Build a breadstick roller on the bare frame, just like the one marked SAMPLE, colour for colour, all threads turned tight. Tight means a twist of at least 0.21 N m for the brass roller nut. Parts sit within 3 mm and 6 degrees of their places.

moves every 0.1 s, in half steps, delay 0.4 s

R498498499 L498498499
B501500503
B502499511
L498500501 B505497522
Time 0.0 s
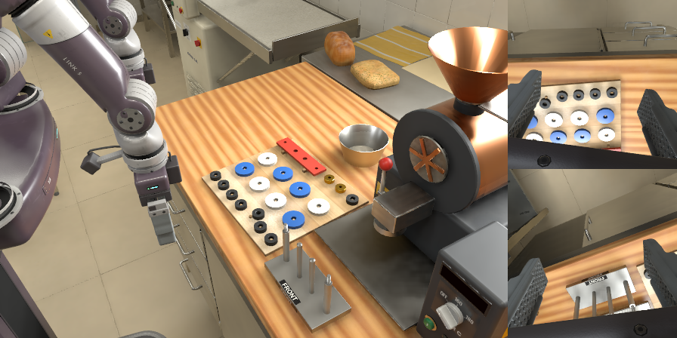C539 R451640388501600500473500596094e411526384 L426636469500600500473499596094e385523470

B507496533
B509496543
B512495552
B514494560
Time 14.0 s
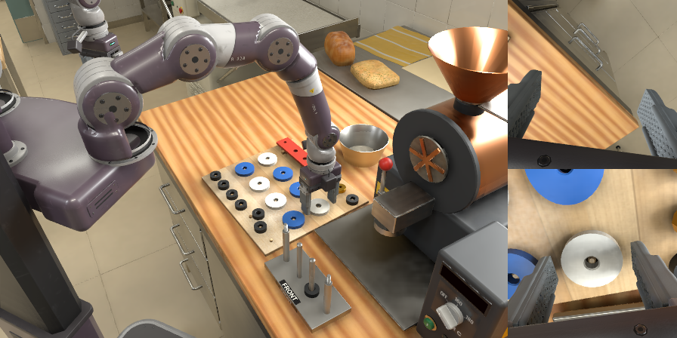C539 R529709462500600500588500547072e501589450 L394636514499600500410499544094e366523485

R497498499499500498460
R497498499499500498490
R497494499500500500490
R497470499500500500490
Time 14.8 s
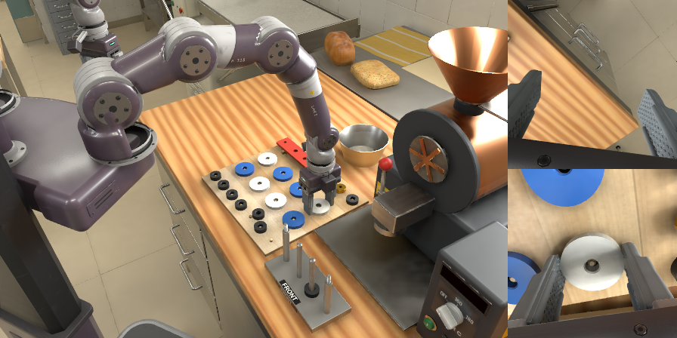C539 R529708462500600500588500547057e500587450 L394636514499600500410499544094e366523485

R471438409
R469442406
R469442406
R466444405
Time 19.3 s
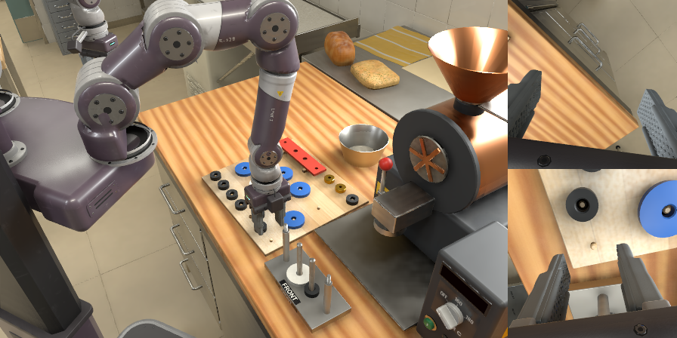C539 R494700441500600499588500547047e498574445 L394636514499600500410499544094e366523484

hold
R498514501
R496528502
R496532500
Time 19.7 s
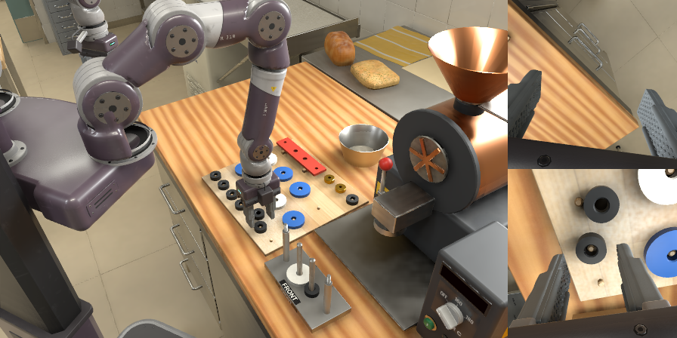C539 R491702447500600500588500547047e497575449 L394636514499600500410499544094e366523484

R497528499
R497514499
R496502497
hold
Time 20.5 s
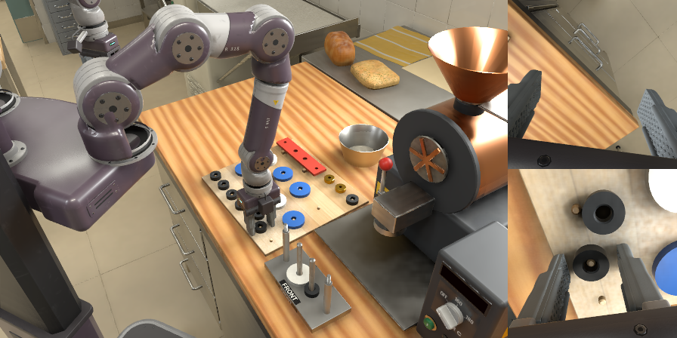C539 R490709446500600500588500547047e498583450 L394636514499600500410499544094e366523484

R497494499
R497476499
R498452496
R505428484
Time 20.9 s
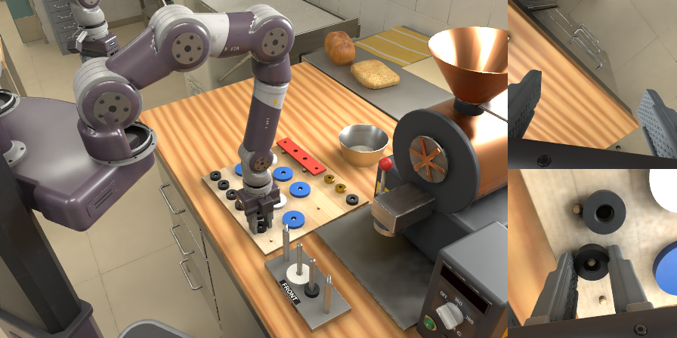C539 R490709447500600500588500547032e498583450 L394636514499600500410499544094e366523484

R513416469
R522416455
R529420442
R531422439
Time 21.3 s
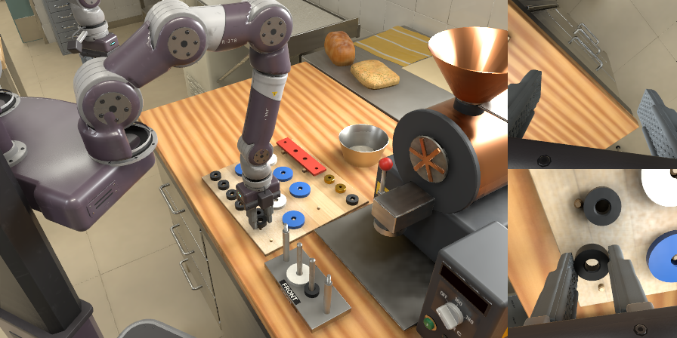C539 R491700445500600501588500547032e497573447 L394636514499600500410499544094e366523484

R532426436
R537436432
R538452426
R545476418
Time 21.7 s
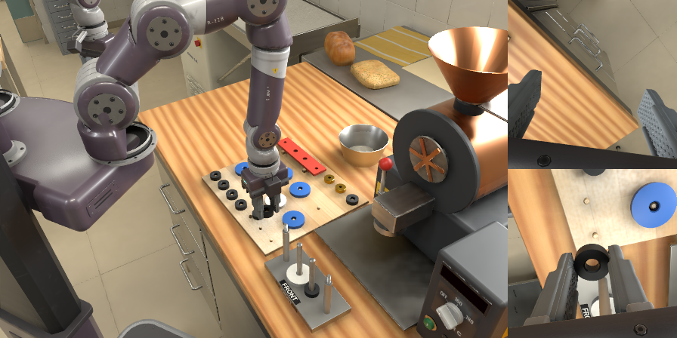C539 R497683434500600501588499547032e494556433 L394636514499600500410499544094e366523484

R546500415
R538510426
R529508442
R514502470
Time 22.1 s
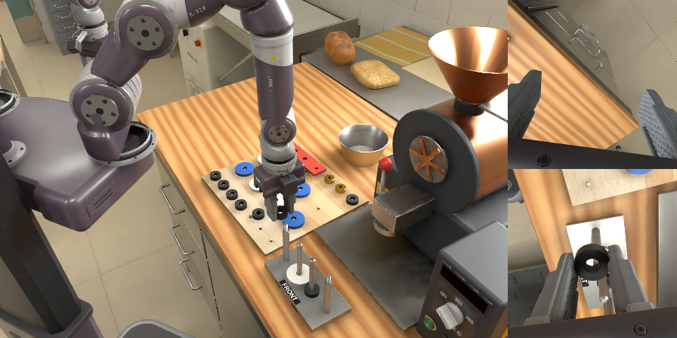C539 R506673418500600500588500547032e492547418 L394636514499600500410500544094e366523484

R502498490
R497498499
hold
hold
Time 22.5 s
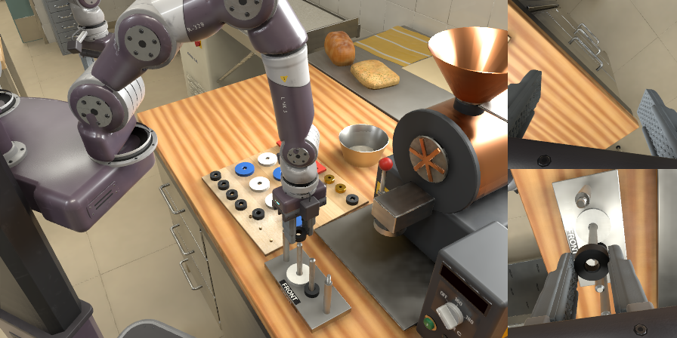C539 R512675406499600500588500547032e493550409 L394636513499600500410499544094e366523484

hold
hold
R500500500
hold
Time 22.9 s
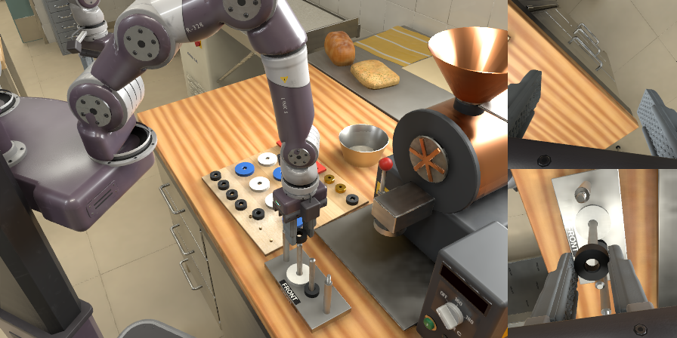C539 R512675406500600500588500547032e493550409 L394636514499600500410499544094e366523484

hold
hold
R497506499
R497514499
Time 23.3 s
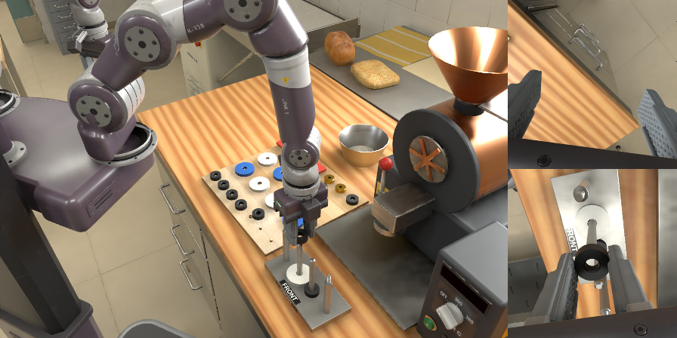C539 R512675406500600500588500547032e493551409 L394636514499600500410499544094e366523484

R497518499
R497520499
R497524499
R497532499
R498550501
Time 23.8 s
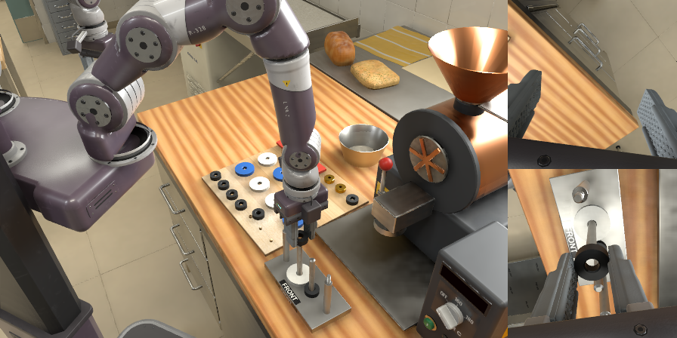C539 R512677406500600500588500547032e495553409 L394636514499600500410499544094e366523484

R498566501
R498570501
R500562500
R498544501
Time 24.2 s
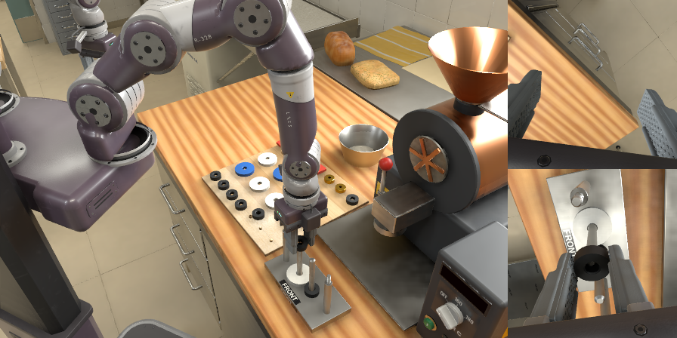C539 R512684406500600500588500547032e498560408 L394636514500600500410499544094e366523484

R498526501499500498511
hold
hold
R497498499500500500500
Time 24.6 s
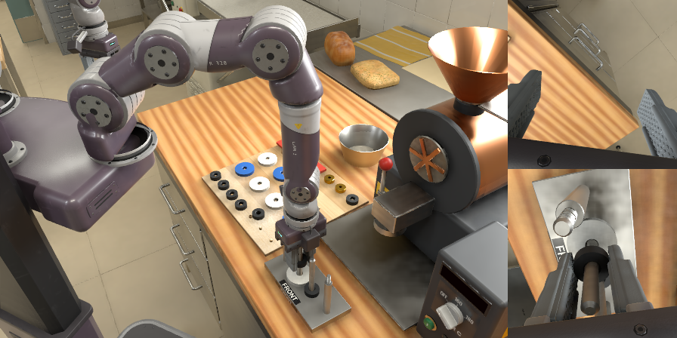C539 R512698406500600500588500547031e502573408 L394636514499600500410499544094e366523484

hold
hold
hold
R498474501
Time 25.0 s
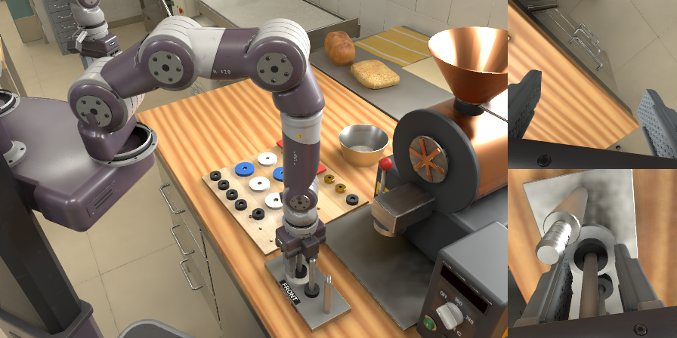C539 R512701406500600500588500547043e503574408 L394636514499600500410499544094e366523484

R498446501
R496420502
R497404506
R498404526
R498418548
R497450576
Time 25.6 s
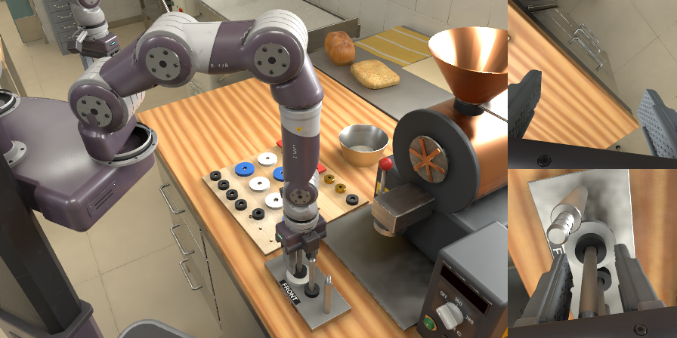C539 R513695406500600500588500547043e501569408 L394636514499600500410499544094e366523484

R498482596499500503529
R499512602
R498536596
R495560581
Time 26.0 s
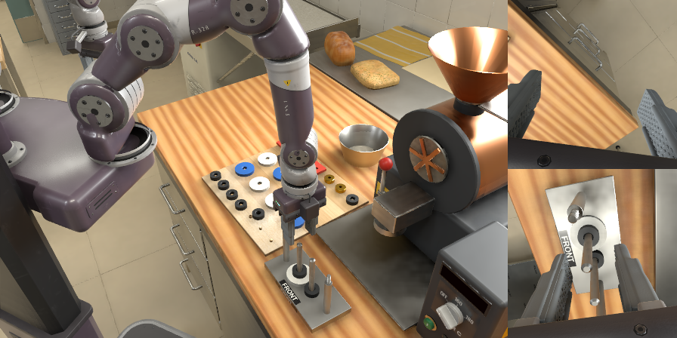C539 R512676411501600500588499547043e494552414 L394636513499600500410499544094e366523484

R495576573
R496582565
R495580559
R494568550
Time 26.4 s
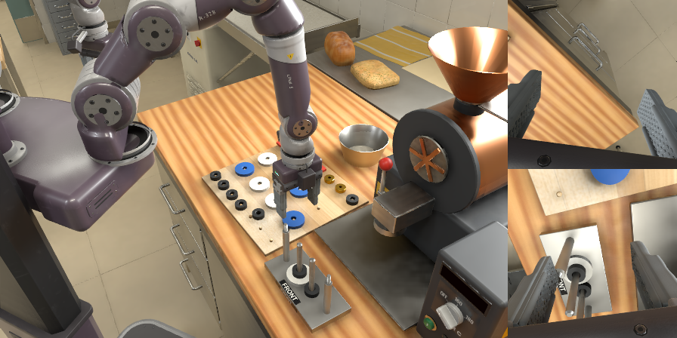C539 R513679434500600499588501547072e496557433 L394636514499600500410499544094e366523484

R495550539
R495528521
hold
hold
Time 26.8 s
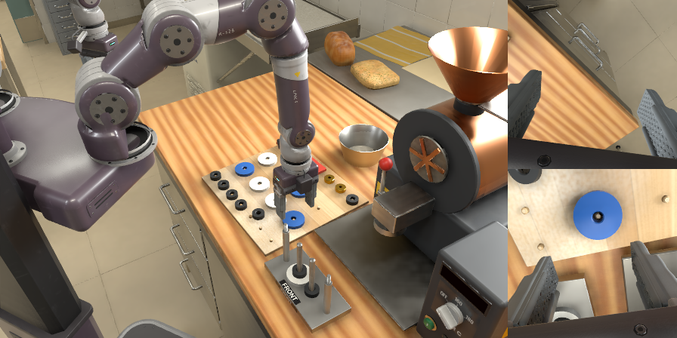C539 R512697448499600499588501547072e499573445 L394636514499600500410499544094e366523484

hold
hold
hold
hold
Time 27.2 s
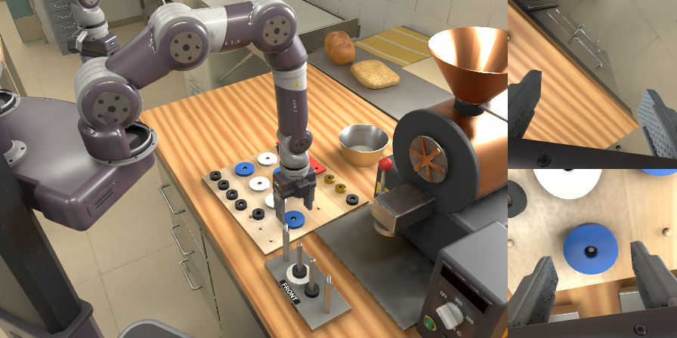C539 R512702452499600499588501547072e499577447 L394636514499600500410499544094e366523484

hold
hold
R496512500
R496526500
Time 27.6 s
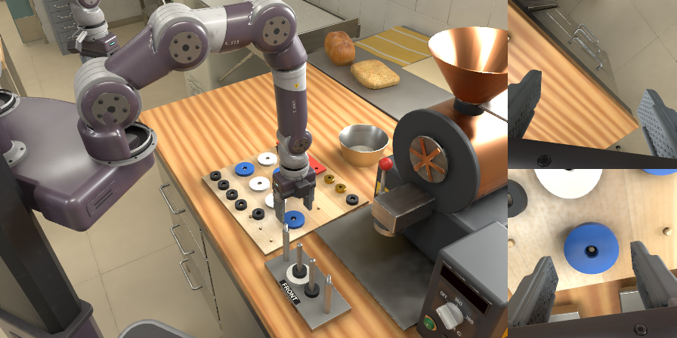C539 R512702452500600500588501547072e499577447 L394636514499600500410499544094e366523484

R496530500
R497526499
R497514499
hold
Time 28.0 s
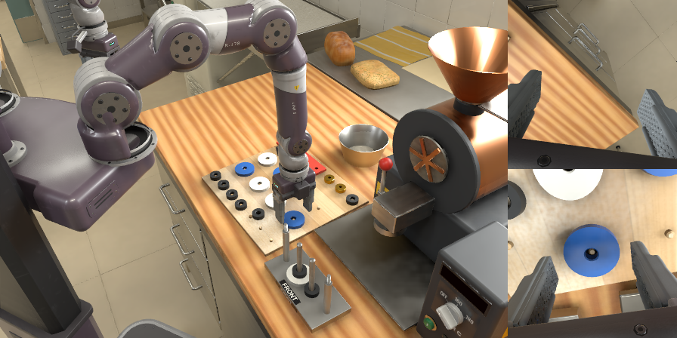C539 R512705452499600500588501547072e500580447 L394636514499600500410499544094e366523484

hold
R497498499501500497460
R497498499499500498460
R499498498500500500460
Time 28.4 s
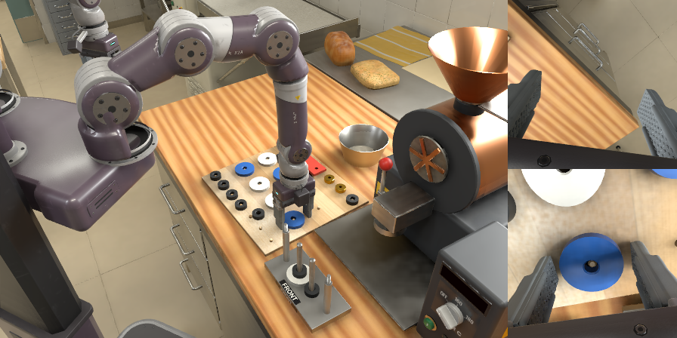C539 R512709452499600500588501547072e500583448 L394636514499600500410499544094e366523484

R499498498500500500490
R497494499500500500490
R497476499500500500490
R498452496
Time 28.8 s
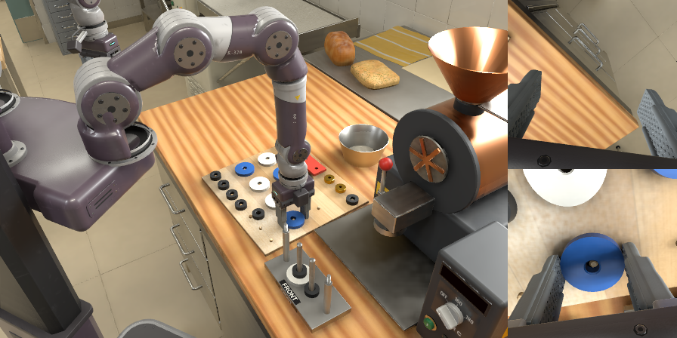C539 R512709452500600500588500547057e500583448 L394636514499600500410499544094e366523484

R499430485
R500416469
R503416449
R504420435
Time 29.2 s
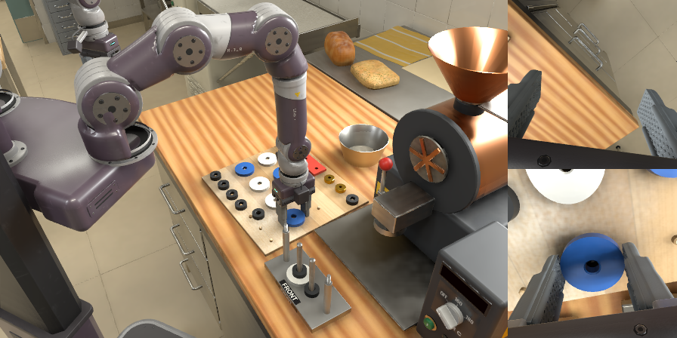C539 R512704452500600500588500547057e499579447 L394636514499600500410499544094e366523484

R506426429
R505430427
R505442423
R505458414
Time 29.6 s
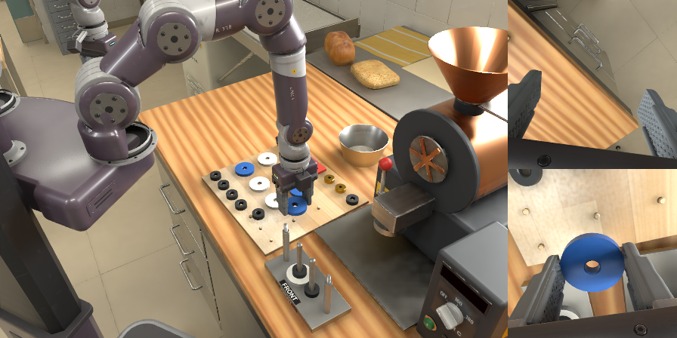C539 R513687442501600500588499547057e497562438 L394636514499600500410499544094e366523484

R508478406
R508492399500500500500
R508500399
R509500403
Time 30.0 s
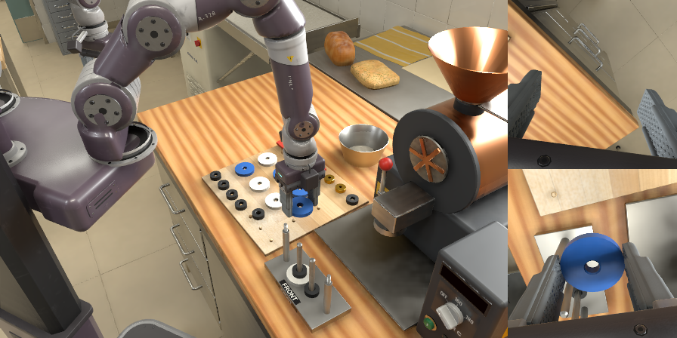C539 R514675425500600500588500547057e493551424 L394636514499600500410499544094e366523484

R507500418
R503500440
R500500466
hold
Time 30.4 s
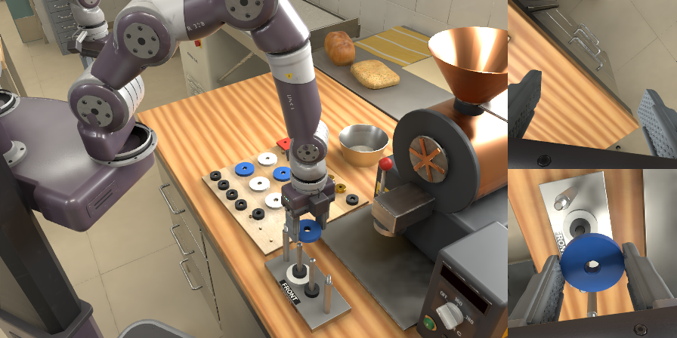C539 R517674406500600501588500547057e493551412 L394636514499600500410499544094e366523484

hold
hold
hold
R498506501
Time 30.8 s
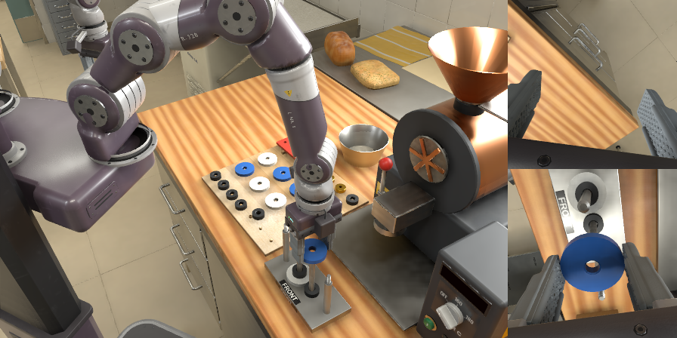C539 R517675395500600500588500547057e492552402 L394636513499600500410499544094e366523484

R498516501
R498520501
R498520501
R496524500
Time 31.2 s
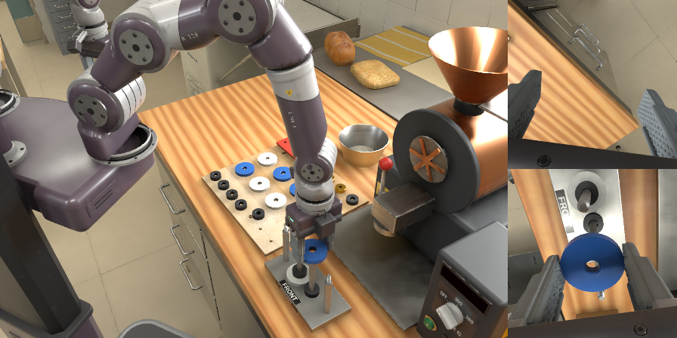C539 R517675395500600500588500547057e493553402 L394636514499600500410499544094e366523484

R497530499
R497546499
R498562501
R498568501
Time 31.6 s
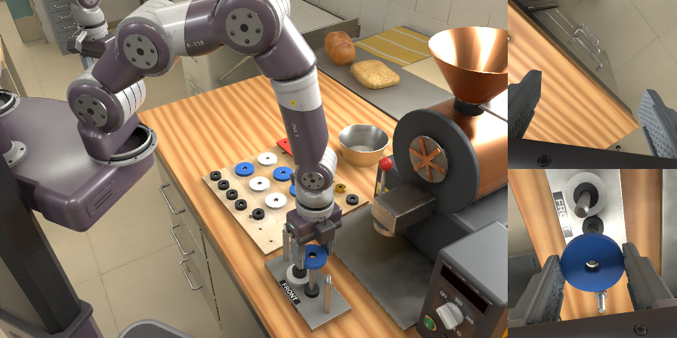C539 R518680396500600500588500547057e495556402 L394636514499600500410499544094e366523484

R498562501
R496544500
R497526499499500498511
R498510501
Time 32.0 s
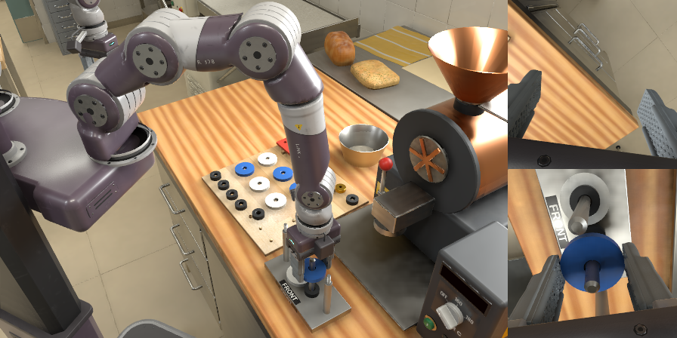C539 R518693396500600500588500547057e499569401 L394636514499600500410499544094e366523484

hold
hold
hold
hold
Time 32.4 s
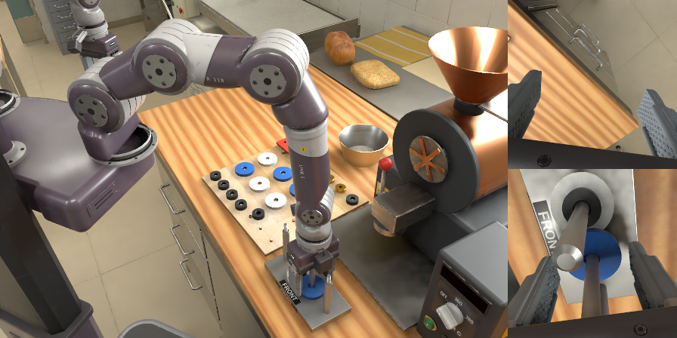C539 R518700395500600500588500547068e501575400 L394636514499600500410499544094e366523484

R492478511
R482458527
R471446549
R461444568
R455444575
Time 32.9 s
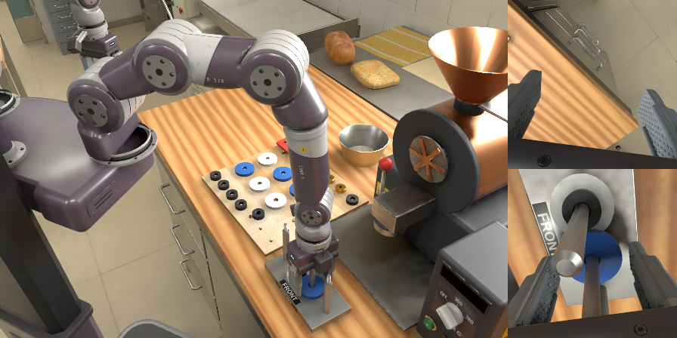C539 R517699397500600500588500547068e501574401 L394636513499600500410499544094e366523484

R452448581e490446564 Le499500498
R451468584e500464570 Le498500496
R451492584499500503479
R451514584
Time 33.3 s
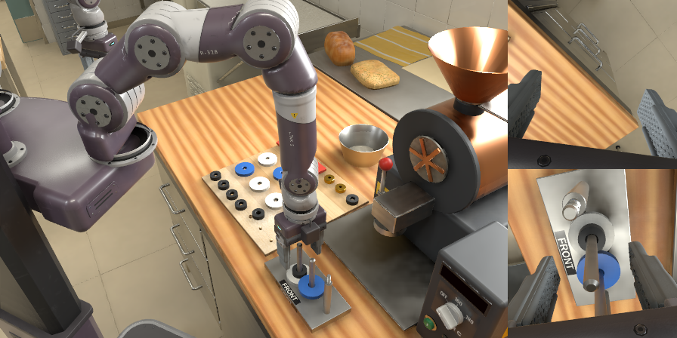C539 R510687410501600500588499547068e497561411 L394636514499600500410499544094e366523484

R450528587
R450534587
R451536584
R451536584
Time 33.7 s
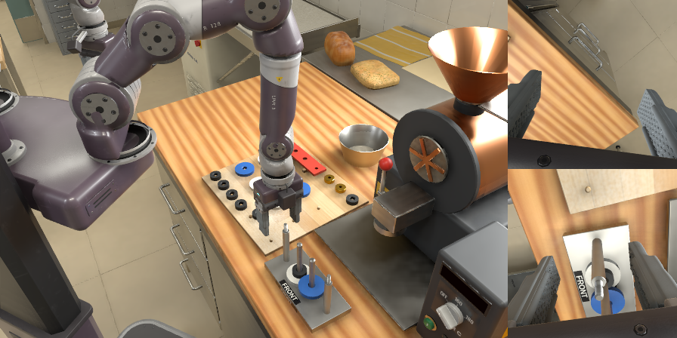C539 R501684426500600499589500547068e497557424 L394636514499600500410499544094e366524484

R449536585502498499500
R451536584
R452536581
R459530569
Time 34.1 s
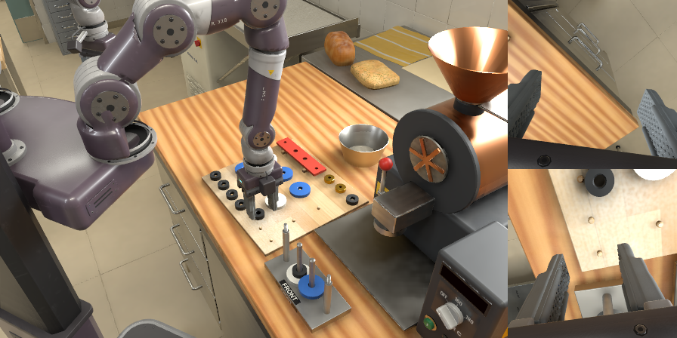C539 R490693447500600499589501546047e494566450 L394636514499600500410499544094e366524484

R468522551
R482510527
R493502508
hold
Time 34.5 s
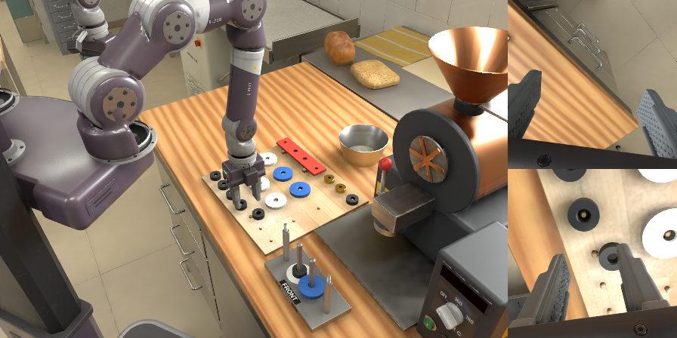C539 R480701464500600499588501547047e484574469 L394636514499600500410499544094e366524484

hold
hold
hold
R496514502 Le494508492
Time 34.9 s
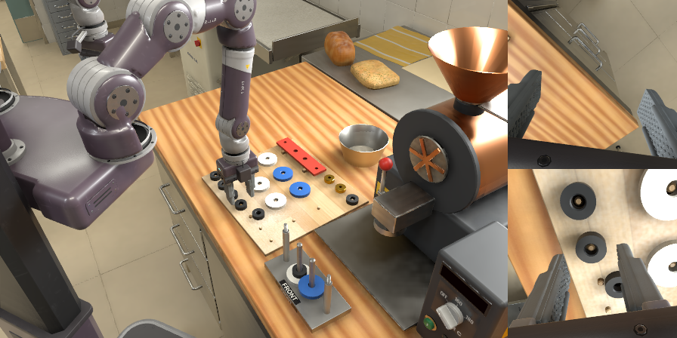C539 R478702468500600500588500547047e481575472 L394636514499600500410499544094e366524484

R494528501
R496532500
R497528499
R497516499
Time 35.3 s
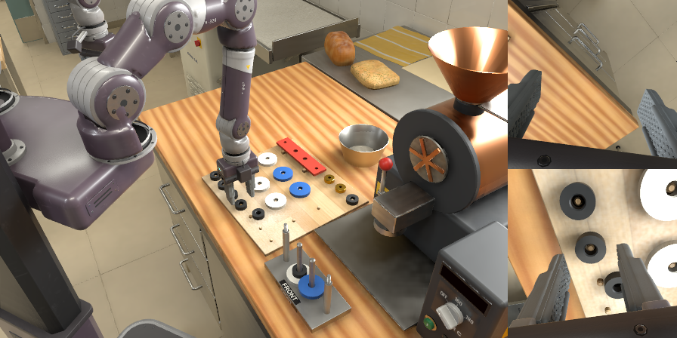C539 R478703468500600500588500547047e481577472 L394636514499600500410499544094e365524484

hold
hold
R499498498500502500460
R499498498500502500460
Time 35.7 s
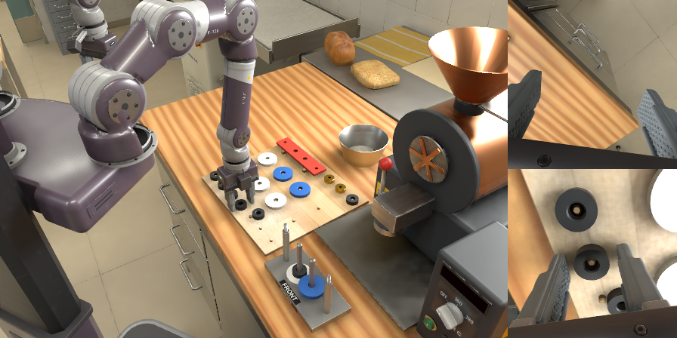C539 R477709469500600500588500547047e482583473 L394636514499600500410499544094e365525483

R499500498500500500460
R497500499500500500490
R497494499500500500490
R497472499500500500490
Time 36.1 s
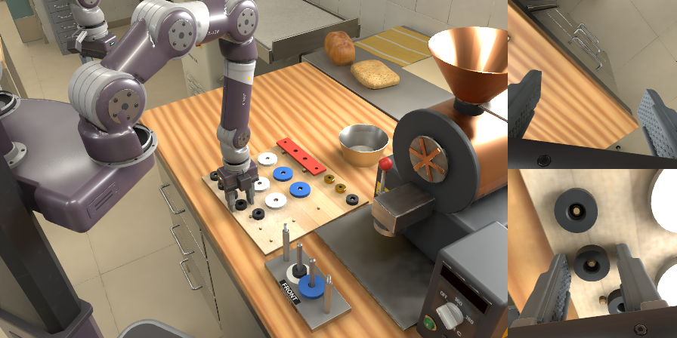C539 R477709468500600500589500547032e482583473 L394636514499600500410499544094e365525483

R502446495
R512430471
R526424446
R538434426500500500500
R544444416
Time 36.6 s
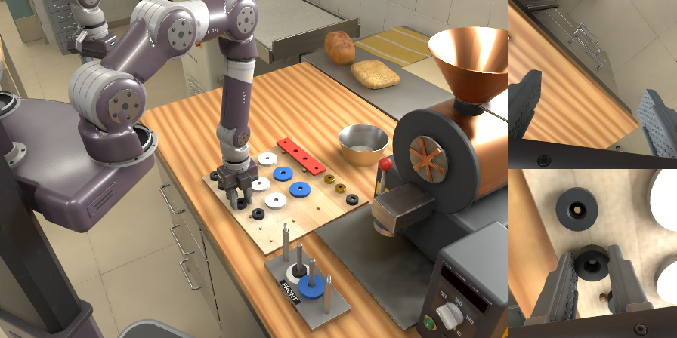C539 R477706468500600500588500547032e481577472 L394636514499600500410499544094e365525483

R547448413
R547446413
R546446411
R546448411
